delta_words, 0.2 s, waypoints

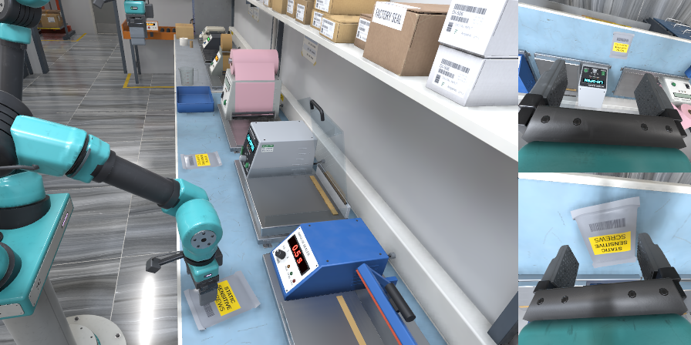R -99 646 516, -2 100 6, -47 -6 88, 82. L -356 216 1080, 0 100 0, -22 0 98, 94. Camera 1605, 3 54 84, 100 -6 0

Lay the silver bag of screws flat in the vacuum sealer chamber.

R right 3 down 11 away 2 tipaway 0 L right 0
